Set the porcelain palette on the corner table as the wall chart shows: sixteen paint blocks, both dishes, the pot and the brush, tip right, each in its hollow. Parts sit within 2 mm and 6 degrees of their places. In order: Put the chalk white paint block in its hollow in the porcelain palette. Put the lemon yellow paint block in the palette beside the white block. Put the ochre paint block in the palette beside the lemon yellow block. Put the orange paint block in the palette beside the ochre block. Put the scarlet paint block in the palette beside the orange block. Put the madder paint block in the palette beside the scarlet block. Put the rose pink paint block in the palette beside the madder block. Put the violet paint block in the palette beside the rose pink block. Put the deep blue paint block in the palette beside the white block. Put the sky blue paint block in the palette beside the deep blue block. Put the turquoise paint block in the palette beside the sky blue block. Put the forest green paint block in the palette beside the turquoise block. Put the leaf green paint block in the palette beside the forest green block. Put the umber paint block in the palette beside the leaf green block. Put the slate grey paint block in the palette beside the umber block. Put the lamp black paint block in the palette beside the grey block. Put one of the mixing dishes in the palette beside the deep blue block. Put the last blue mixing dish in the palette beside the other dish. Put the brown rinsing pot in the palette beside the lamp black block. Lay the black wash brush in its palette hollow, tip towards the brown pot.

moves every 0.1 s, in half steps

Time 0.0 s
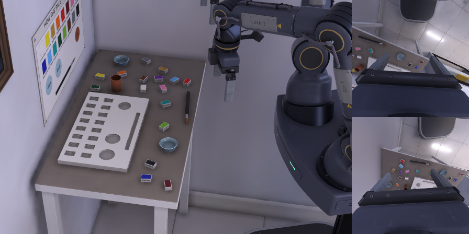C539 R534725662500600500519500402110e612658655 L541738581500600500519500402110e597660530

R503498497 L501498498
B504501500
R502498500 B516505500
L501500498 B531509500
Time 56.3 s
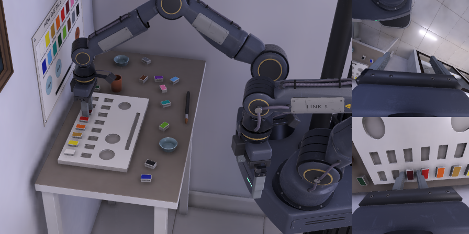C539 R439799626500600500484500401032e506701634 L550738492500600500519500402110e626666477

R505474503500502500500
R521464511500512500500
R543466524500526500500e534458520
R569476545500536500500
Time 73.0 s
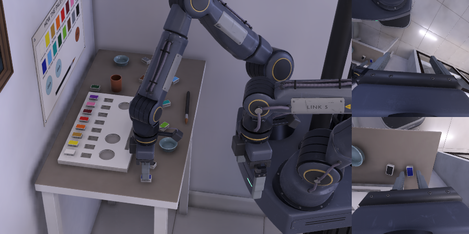C539 R489796553500600500498500400032e517681599 L550738492500600500519500402110e626666477

hold
R502514501
R502526501
R502526501
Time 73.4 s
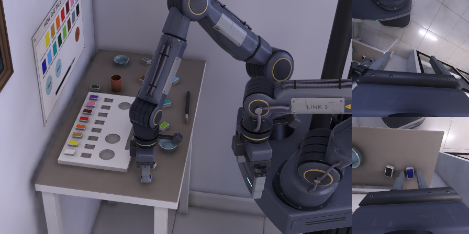C539 R489800554500600500498500400032e516682598 L550738492500600500519500402110e626666477

R500516502498500500468
R500508502
hold
hold
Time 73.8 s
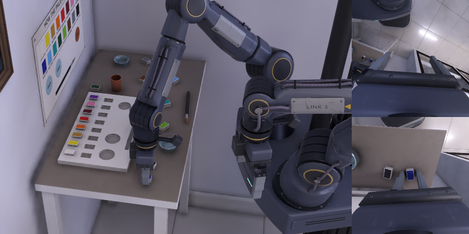C539 R489801554500600500498500400025e515683598 L550738492500600500519500402110e626666477

hold
hold
R502496501
R502486501
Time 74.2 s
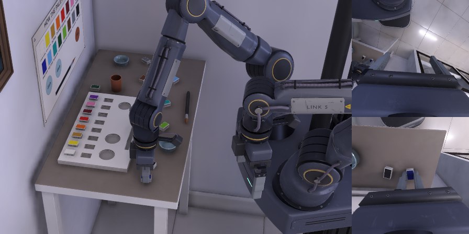C539 R489801554500600500498500400018e515683598 L550738492500600500519500402110e626666477

R497472503
R476460512500502500500
R450458525502506500500
R421466540505508503500
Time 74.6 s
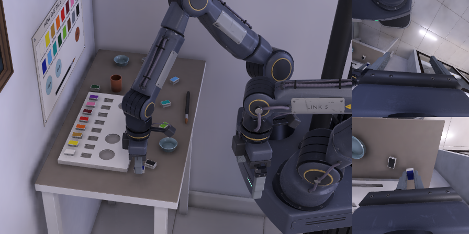C539 R482794557500600500495500400018e516681602 L550738492500600500519500402110e626666477

R401476549509508504500
R390488554510508506500
R388494554510508506500
R388502554512508505500
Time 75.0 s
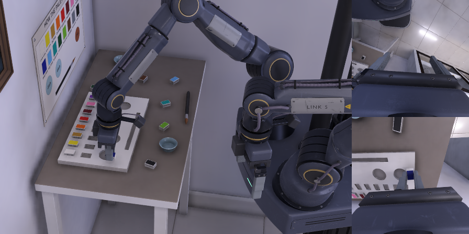C539 R459791567497600507490507401018e512686604 L550738492500600500519500402110e626666477

R392504554512508505500
R415510541510508508500
R442514531510506508500
R472514513508504506500
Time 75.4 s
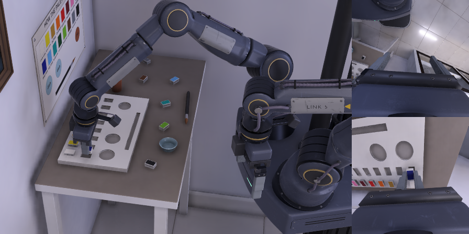C539 R443794575494599515484514402018e505695602 L550738492500600500519500402110e626666477

R491510504
R500504500502500501500
R502502501
hold
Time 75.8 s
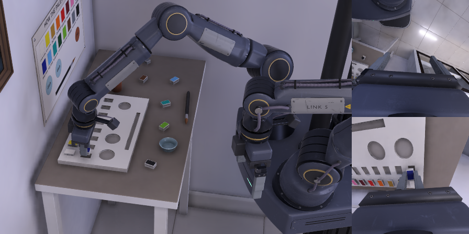C539 R443795575493598516484515402018e505697600 L550738492500600500519500402110e626666477

hold
R502506501500500500504
R502514500e495510505
R503514497498500500500
R505506495496500499500
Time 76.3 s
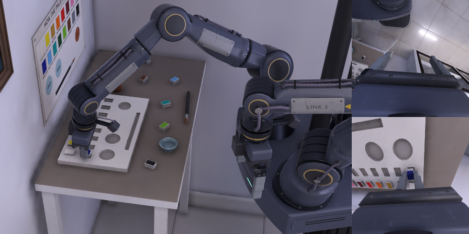C539 R443797575493598516484515402018e504698601 L550738492500600500519500402110e626666477

R505500497489500497500
R502502500480500493500
R500504502477500491500
R500506502481500490514
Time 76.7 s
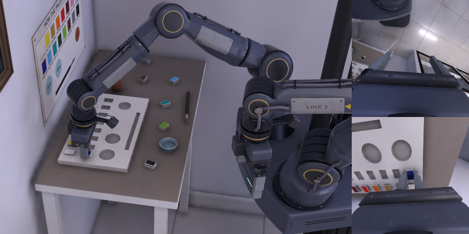C539 R443798575498600505484504401018e503700606 L550738492500600500519500402110e626666477

R500504502488500495500
hold
hold
hold
hold
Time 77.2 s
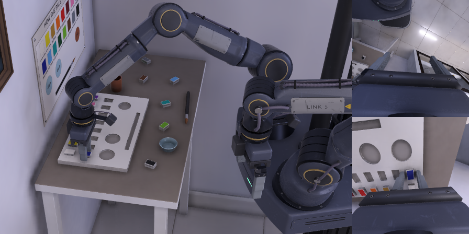C539 R443799575500600500484500401032e502701609 L550738492500600500519500402110e626666477

R502486501
R503474505500498500500
R515464521500492500500
R532466546500484500500
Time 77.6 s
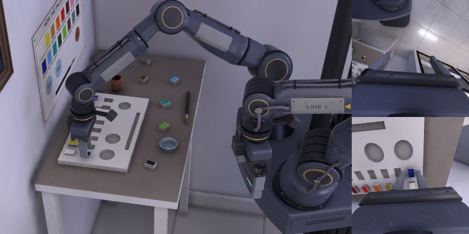C539 R444795576500600500487500401032e504698610 L550738492500600500519500402110e626666477

R550476578500478500500
R564490602500474500500
R573496614500472500500
R575498613500472500500
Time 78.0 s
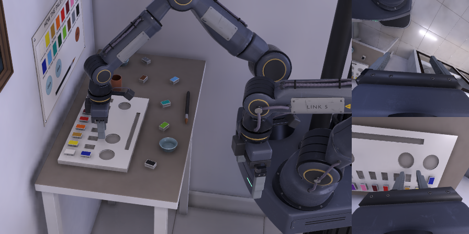C539 R456792595500600500504500400032e512687625 L550738492500600500519500402110e626666477

R576498615500472500500
R573500612500472500500
R573500614502470500500
R575498613501472498500
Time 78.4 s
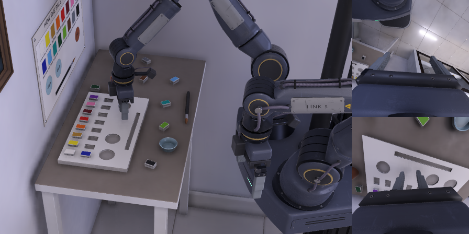C539 R471792618499600500525500403032e524680639 L550738492500600500519500402110e626666478

R576498615501472498500
R573498612500472500500e565482556
R575500613500472500500e568484551
R575500613500472500500
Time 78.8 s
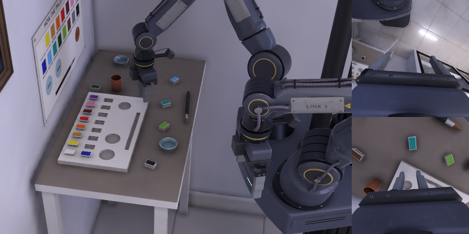C539 R486792642500600500544500410032e538675651 L550738492500600500519500402110e626665478

R575500611500470500500
R573498612502470500500
R576502615502470500500
R570506608500472500500
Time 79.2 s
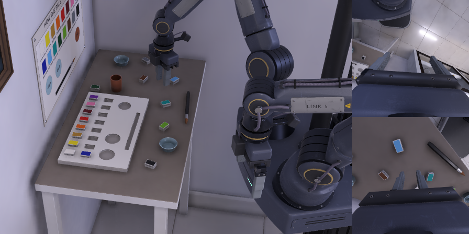C539 R501792665500600500561500421032e551673657 L550738492500600500519500402110e626666478

R556512583500476500500
R538516554502480500500
R518516524502486500500
R506514509500492500500
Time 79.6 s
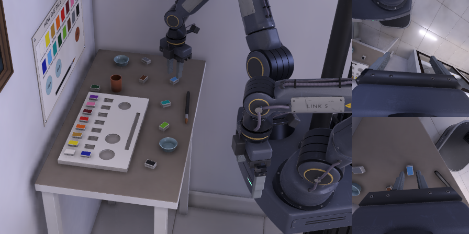C539 R510795678500600500572500431032e555675661 L550738492500600500519500402110e626666478

hold
hold
hold
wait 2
R501498498
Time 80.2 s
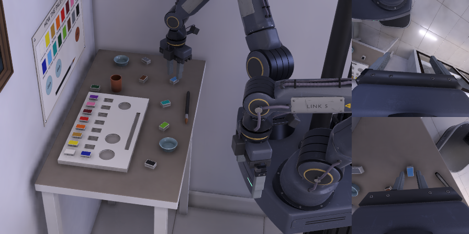C539 R510796678500600500573500432032e554675662 L550738492500600500519500402110e626666478

hold
hold
hold
R500514498
R500526498
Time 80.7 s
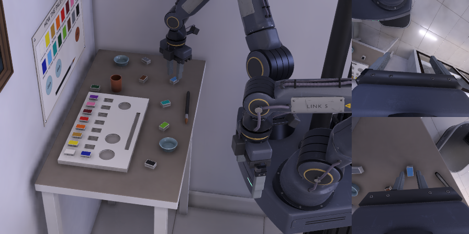C539 R510797678500600500573500432032e554676662 L550738492500600500519500402110e626666478

R501526498
R502516500500500500468
hold
R500502500
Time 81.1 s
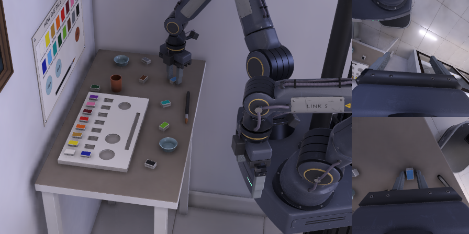C539 R510801678500600499573500432032e552678664 L550738492500600500519500402110e626666478

hold
hold
hold
R502496500
R502486500
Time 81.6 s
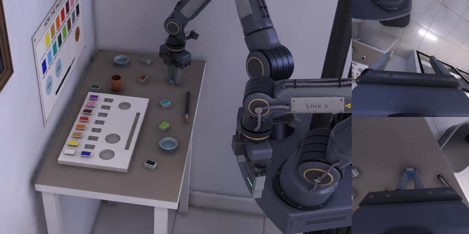C539 R510801678500600500573500432018e552678664 L550738492500600500519500402110e626666478

R499474494500502500500
R486462477500508500500
R471456456500516500500
R452460430500522500500
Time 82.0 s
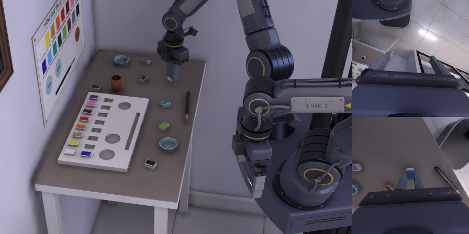C539 R506795674500600500569500428018e553674660 L550738492500600500519500402110e626666478

R441470410500526500500
R432484401500528500500
R431494397500528500500
R430498400500528500500
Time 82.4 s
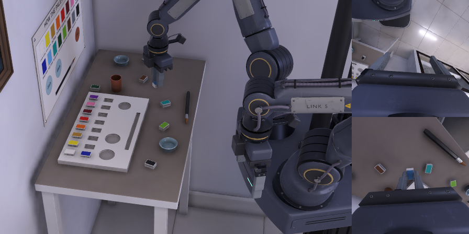C539 R493791654500600500554500416018e545673653 L550738492500600500519500402110e626666478

R430498400500530500500e443518477
R429498398500530500500
R431500397498530500500
R431498397498528500500
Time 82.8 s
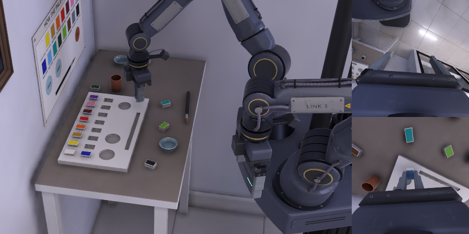C539 R478791633501600500535500406018e532677647 L550738492500600500519500402110e626666478

R432498399500528502500
R430498400505528503500
R432498401507528504500
R429498398510528506500
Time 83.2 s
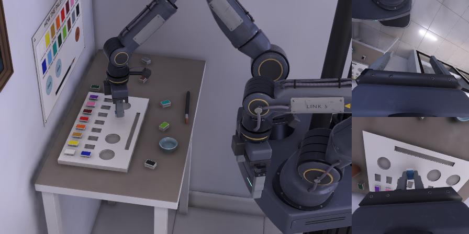C539 R464791613500600503516503401018e520682635 L550738492500600500519500402110e626666477

R429498398510530508500
R432502399510528508500
R435506405508528508500
R447514420509524510500
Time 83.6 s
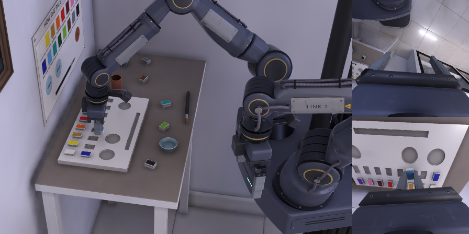C539 R449791592496599510495510401018e509689616 L550738492500600500519500402110e626666477

R464518447509520510500
R484516477508512506500
R496510493505508503500
R500504500
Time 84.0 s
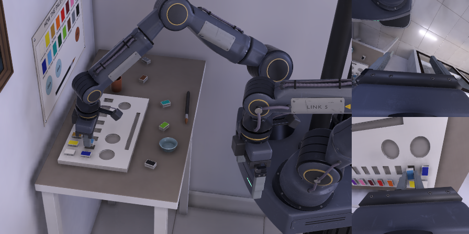C539 R444795585493598516484515402018e506694607 L550738492500600500519500402110e626666477

R502502501
hold
hold
hold
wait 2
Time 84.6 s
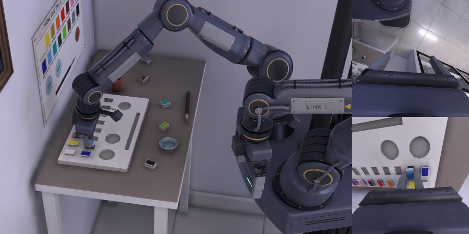C539 R444795585493598516484515402018e506694607 L550738492500600500519500402110e626666477

R503498503
hold
hold
hold
R500506500500500500504
